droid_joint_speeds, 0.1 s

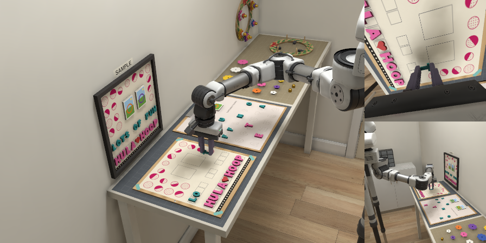R joints 44 80 -92 113 -101 93 -22, 680 102 48, 0 -1 -100, 100 1 0, 23. Torso joints 654. Base. Camera 135 1134 929, 44 -72 -54, -87 -48 -7

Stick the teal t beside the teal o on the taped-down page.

[-0.53, -0.01, 0.01, -0.02, -0.01, 0.01, 0.51, 0.84, 0.000, 0.000, 0.000, 0.00]
